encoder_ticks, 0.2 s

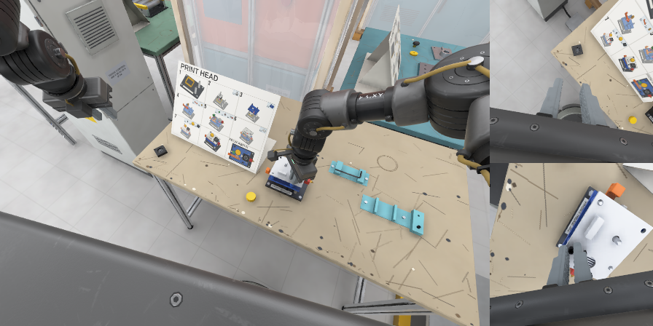R joints 93 -1 -126 85 -54 6 -124, 515 -46 963, 0 0 -100, 86 51 0, 9. L joints 139 68 -132 133 -79 -8 -8, 437 464 1194, 36 15 -92, 39 -92 0, 27. Torso joints 893. Base. Head 14 55. Camera 120 18 1578, 55 14 -82, 25 -97 0
3107,2040,613,3012,1430,2116,637,9,3625,2824,541,3557,1152,1956,1961,27,893,0,0,2048,2212,2675

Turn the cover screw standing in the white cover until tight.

3071,2062,684,3000,1359,2082,970,0,3626,2825,541,3558,1152,1956,1962,27,893,0,0,2048,2212,2675
